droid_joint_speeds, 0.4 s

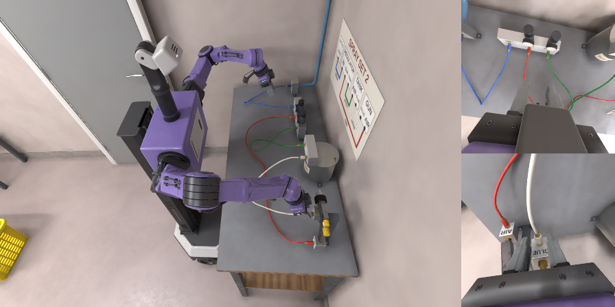R joints 141 32 19 108 -68 -37 64, 569 -262 150, 41 0 -91, 0 100 0, 34. L joints 119 85 80 126 -58 -105 75, 457 334 283, 38 0 -93, 0 -100 0, 34. Torso joints 734. Base. Camera 414 -701 1080, -14 62 -77, 99 7 -12

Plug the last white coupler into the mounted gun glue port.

[0.82, 0.43, -0.27, 0.42, 0.35, -0.50, -0.25, 0.64, 0.00, 0.00, 0.00, 0.00, -0.01, 0.01, 0.00, 0.64, 0.000, 0.000, 0.000, 0.000]
